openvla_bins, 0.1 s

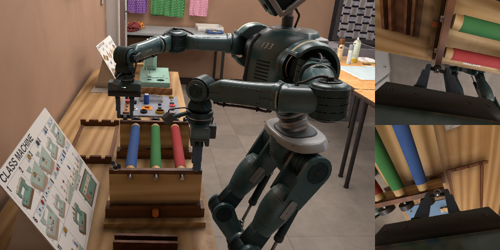R -221 -37 1334, -5 93 37, -100 -3 -9, 33. L 24 101 1022, -5 93 36, -6 -37 93, 33. Base. Camera 651, 5 -93 -37

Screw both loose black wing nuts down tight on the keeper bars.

128 128 128 126 170 145 64 128 128 128 126 170 145 63 128 128 128
